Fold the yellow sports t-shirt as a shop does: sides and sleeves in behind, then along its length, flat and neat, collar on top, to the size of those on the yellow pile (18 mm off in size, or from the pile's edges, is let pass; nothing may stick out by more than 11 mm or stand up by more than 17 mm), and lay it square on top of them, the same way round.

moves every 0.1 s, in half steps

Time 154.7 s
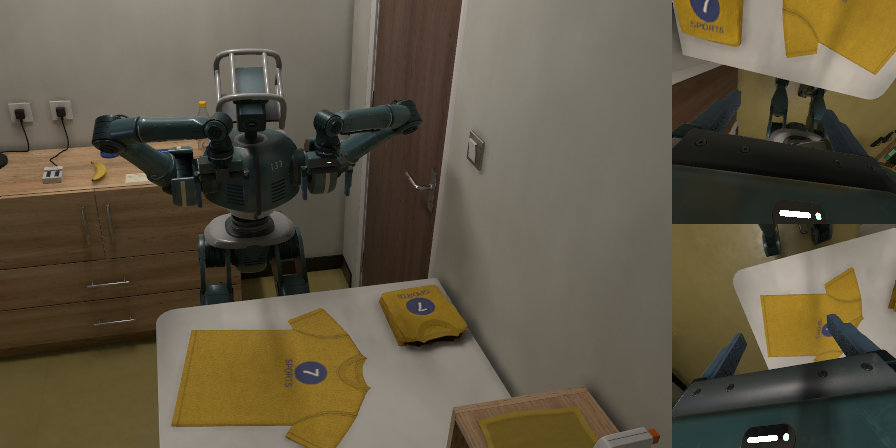C530 R431720650499600499597501525110e358678663 L498724673500600499403500476110e555683720

hold
hold
hold
R491518486500512500496 L509516479500490500496
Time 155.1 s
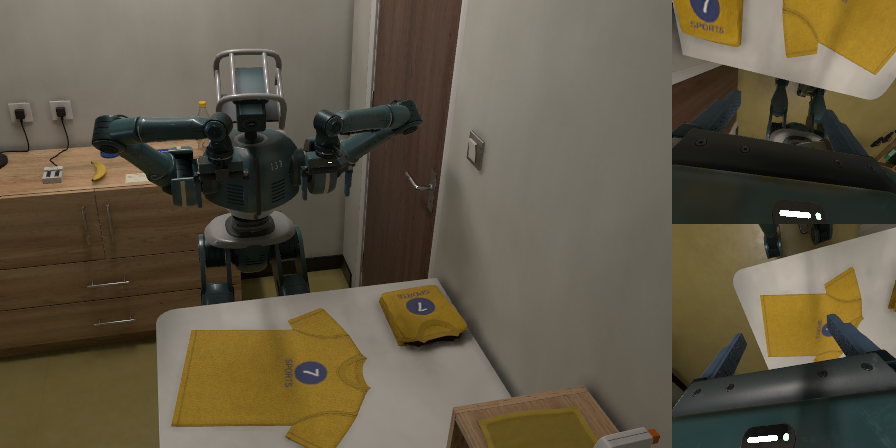C530 R431720649499600499597501524110e358678663 L499725672500600499403500476109e555683720

R482536473500524500493 L516532457500480500493
R477544467500530500500 L521540448500478500500
R479542468500530500496 L520538449500478500496
R478542471500530500500 L519538455500476500500e496504480
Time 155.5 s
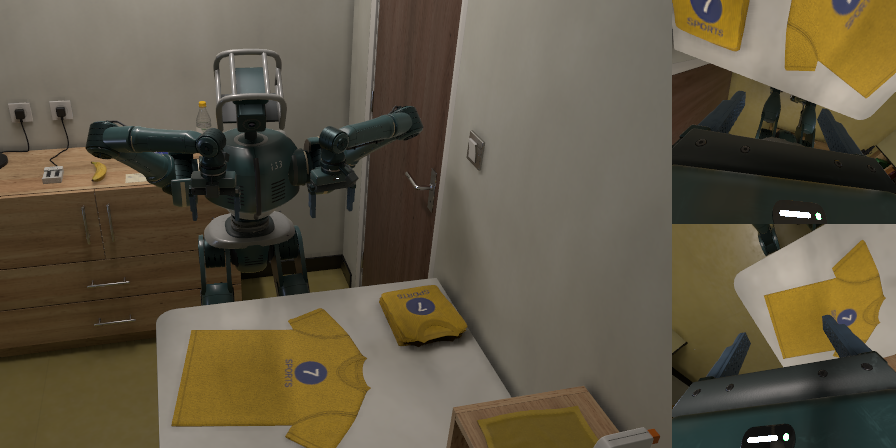C530 R426729643499600500600501503099e355682662 L503733662499600500408499460099e556686715

R480542470500530500496 L518538453499476498496
R480542470500530500500e487510500 L517538455499476498500
R480544473500530500496 L518540456500478500496
R481542474500530500500 L518540459500478500500
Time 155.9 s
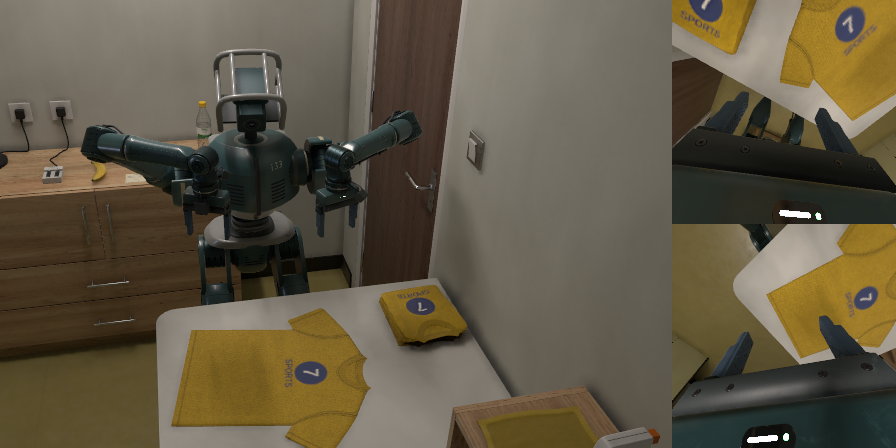C530 R422739637499600500598501480091e351684661 L507741652500600500417500445091e555687711

R484542474500530500496 L516538460499476498496
R484542474500530500500 L515538462499476498500
R482542476500530500497 L516540460500478500497e492506478
R483542477498530501500 L516540463500478500500
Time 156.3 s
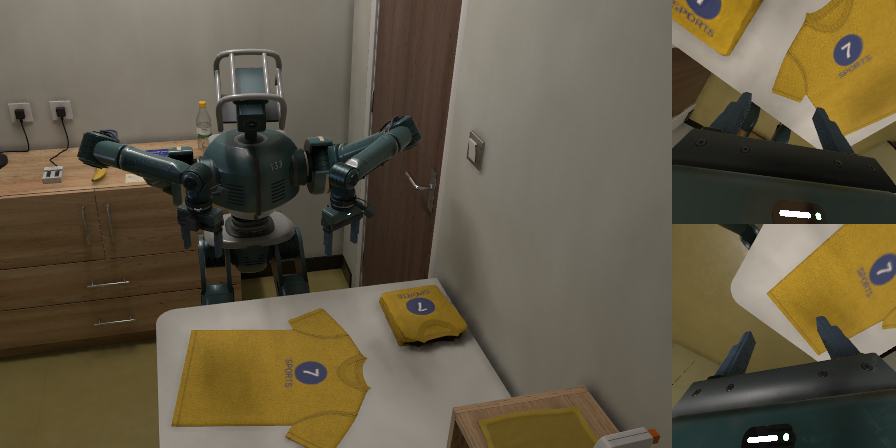C530 R418747631500600500591500459084e349688660 L510750644500600500427500431084e553689705

R483544477500530500496 L514540464499476498496
R485544479500530500500 L514540467499476498500
R486542478500530500496 L513540468500478500496
R486542480500528500500 L511540470498478501500
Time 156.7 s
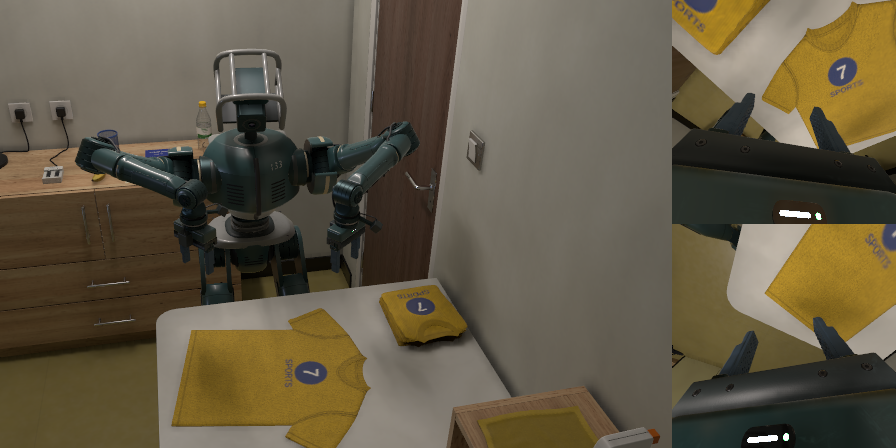C530 R415757627499600500580501440076e348691658 L512758637500600500440500420076e552692700

R487542482500530500497e491526486 L512542471498476501497
R489544483500530500500e489534483 L511540473499478498500
R489544483498530501496e489536483 L511540475499478498496e502528477
R490542485498530501500 L510542478500476500500
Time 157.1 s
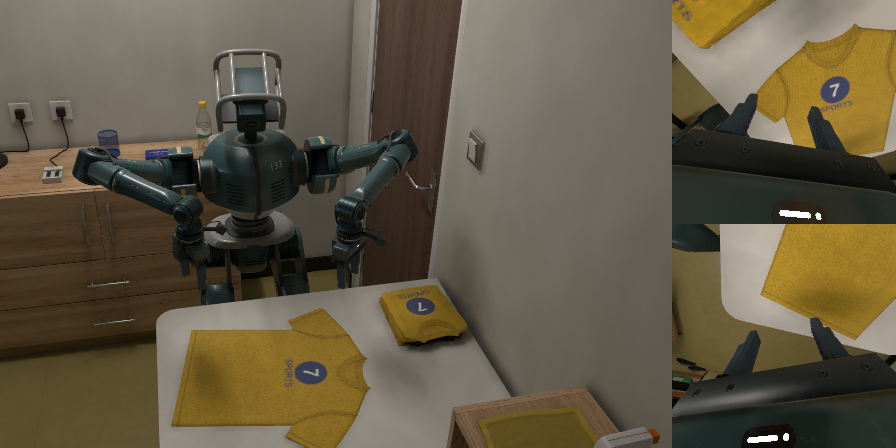C530 R413766623499600500565500424069e346697655 L515767631500600500455500411069e551696695

R491542486500530500496 L510542478500476500496
R491542486500528500500e497522490 L507540481500478500500
R490544488500530500496e493532488 L506540482499478498496
R494544490499530498500 L507542484499476498500e500526484
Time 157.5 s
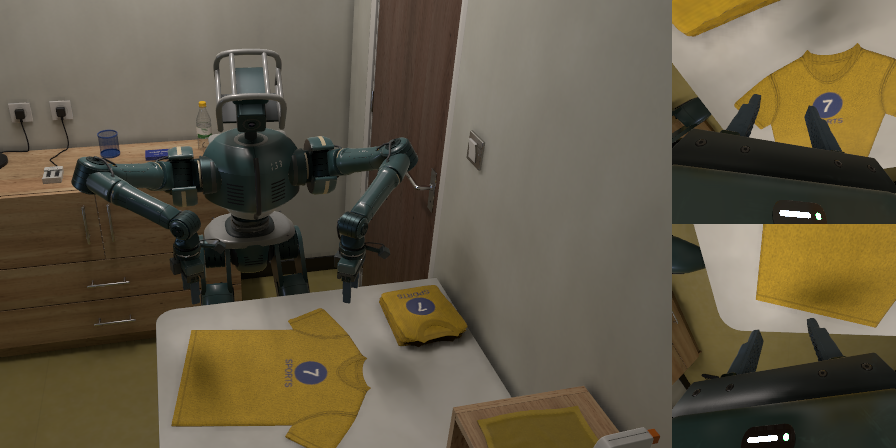C530 R411774621499600500549501413061e346703652 L516775627500600500469500405061e550700691

R495544491499530498497 L506540485500478500497e506534485
R494544492500530500500e498528488 L505542488500478500500
R495542494500530500496e495534488 L505542488500476500496
R495544494500530500500 L504542492500476500500
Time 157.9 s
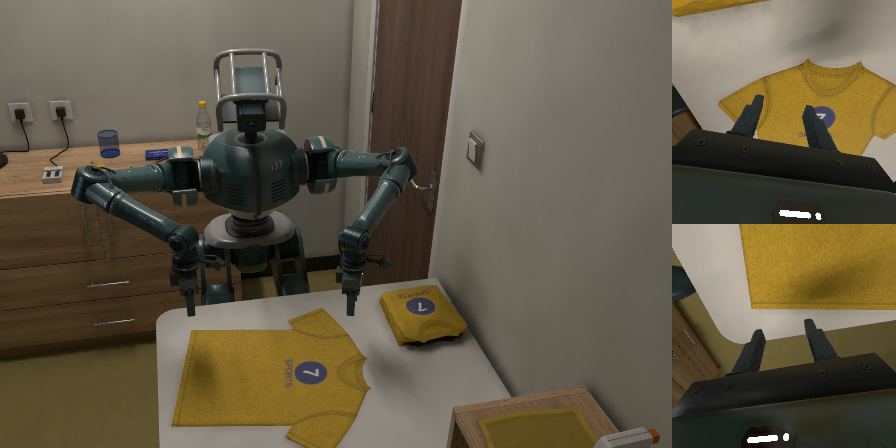C530 R410784619500600500526500403054e345708650 L517785624500600501488501401054e551706688

R496544495500530500496 L503542495497478500496
R497542497500528500500 L502542496497478500500e504526492
R499544498500526500500 L500542497500478500500e506536492
R502544499500518500500e502526490 L500542497500486500500
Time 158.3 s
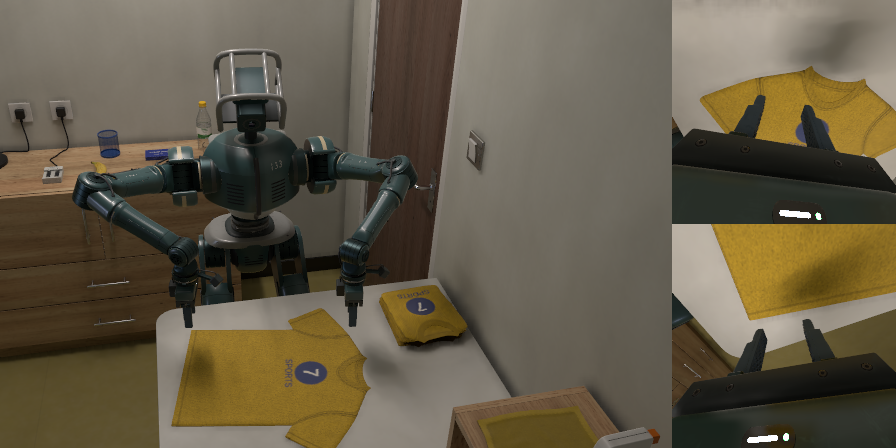C530 R409794618500600500506500400050e346712648 L518794623500600500504500400050e551712686

R500544500e499536490 L500544500
R500542500 L500542500
R500544500 L500542500
R500544500 L501544502
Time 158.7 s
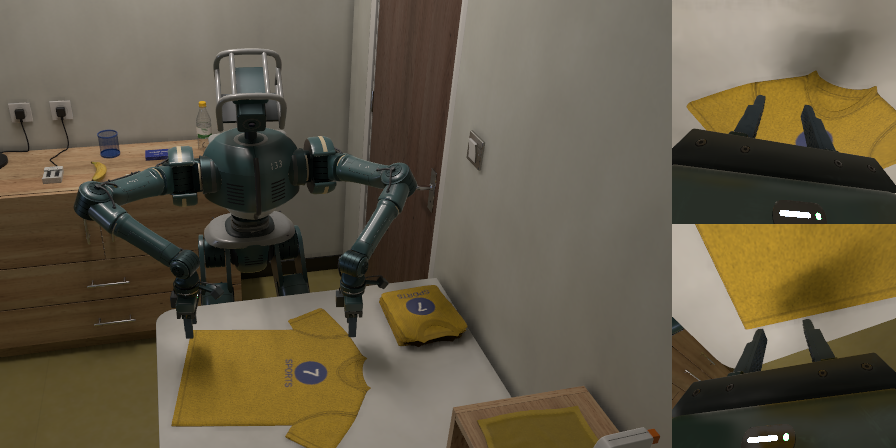C530 R410803618500600501504501400050e346718646 L518803623500600500505500400050e551717684

R500544500 L501544502
R498544501 L500544500
R498540501 L500540500
R500526500498500501500 L500526500
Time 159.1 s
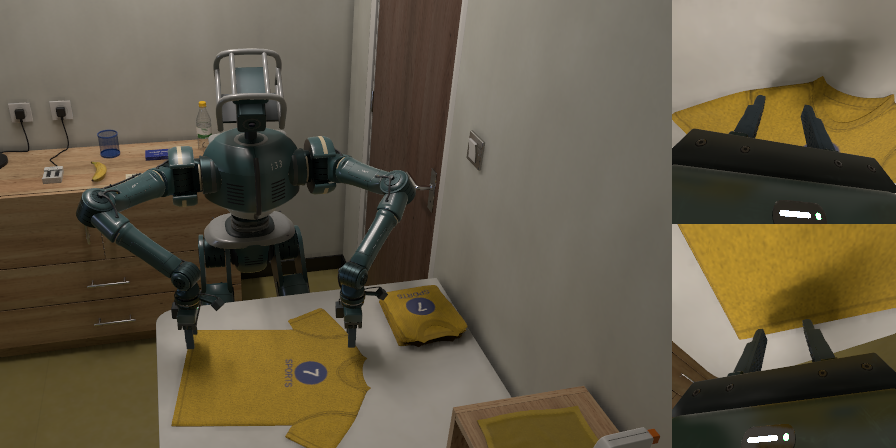C530 R409812618500600501504501400050e348723645 L518812623500600500505500400050e550722682

hold
R500500500
hold
L500500500
hold
R500502500 L500504500
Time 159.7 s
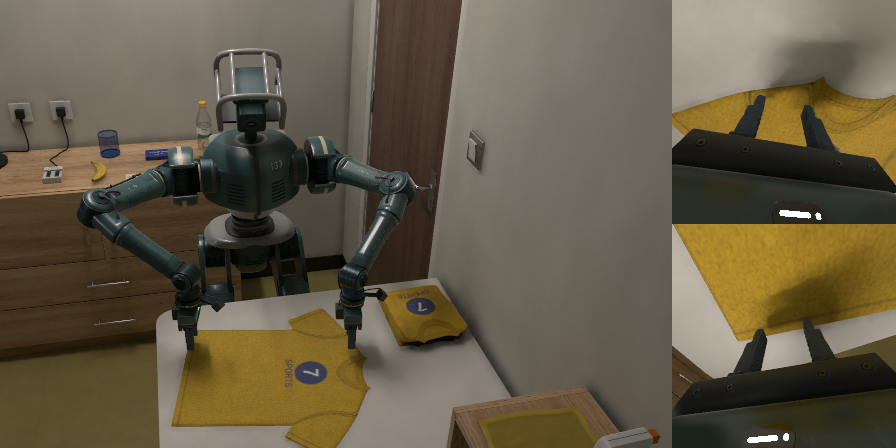C530 R410812618500600500504500400050e348723644 L518812623500600500505500400050e550722682

R500508500 L500508500
R500514500 L502514499
R500516500 L500516497
R500516500e497518500 L499516498e502518499
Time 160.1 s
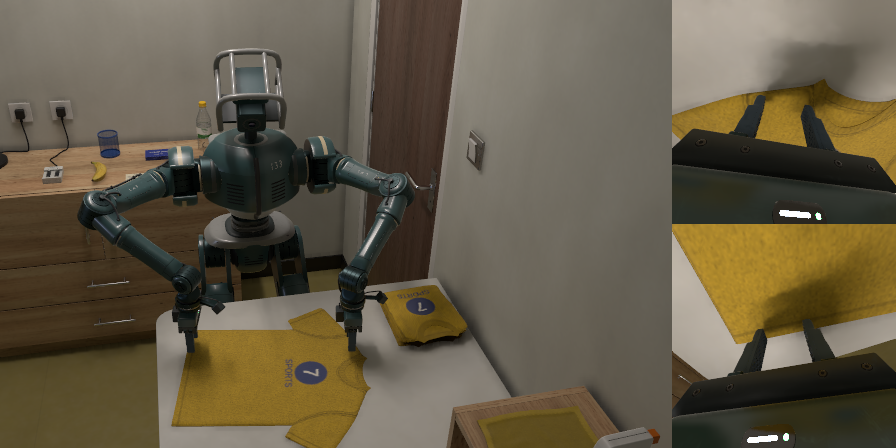C530 R409815618500600500505500400050e349724644 L518815623500600500505500400050e549724681

R500516503e494522502 L499514498e504524499
R498512501e496516501 L502510499
L500506500
hold
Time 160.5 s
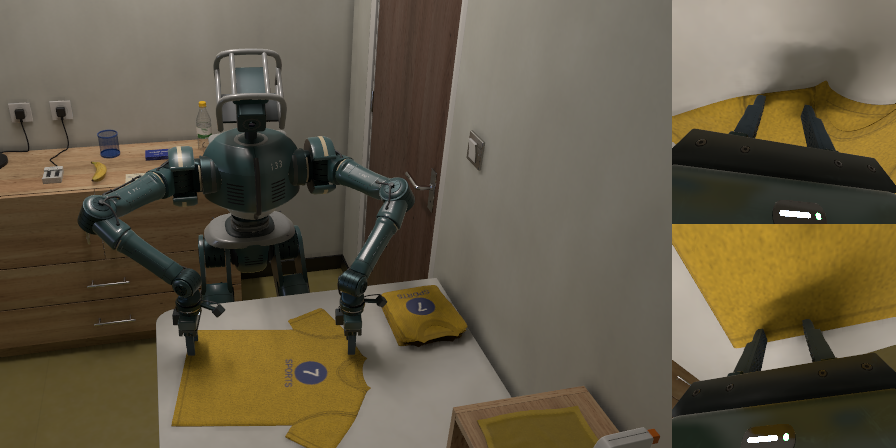C530 R409817618500600500505500400050e348727644 L518817623500600500505500400050e550727681

hold
hold
R500502500 L500502500
R500506500 L500504500
hold
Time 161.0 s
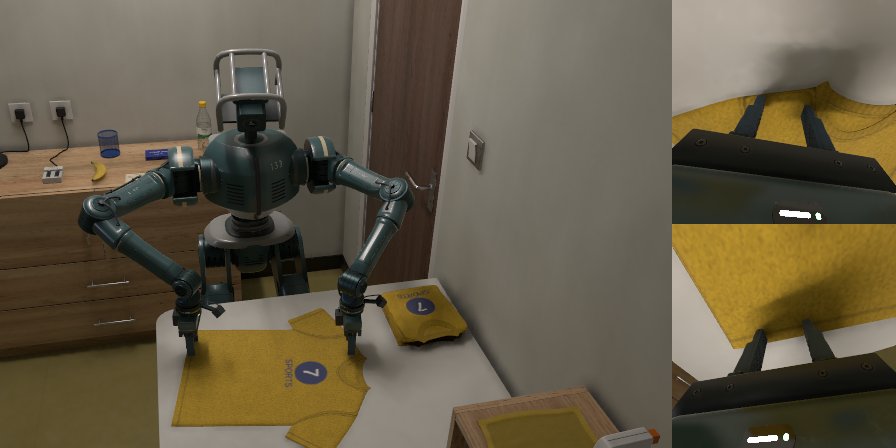C530 R409818618500600500504500400050e348728644 L518818623500600500505500400050e550727681

L500502500
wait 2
L500502500
R500502500
L500502500
